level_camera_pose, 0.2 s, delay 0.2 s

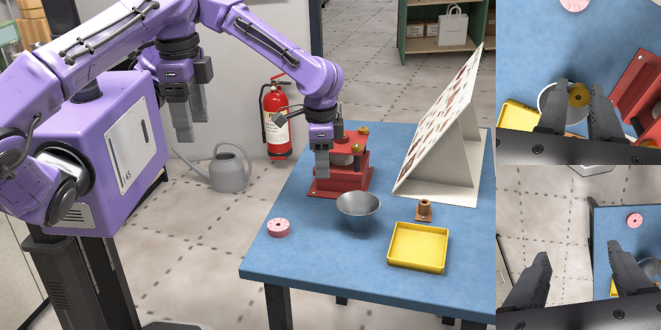R -132 342 750, 0 100 0, 22 0 98, 66. L 102 558 924, -1 100 0, 12 0 99, 26. Base. Camera 710, -6 50 87, 99 11 0
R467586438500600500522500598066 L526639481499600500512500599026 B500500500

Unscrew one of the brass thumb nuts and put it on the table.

L525646472500600500546500589000
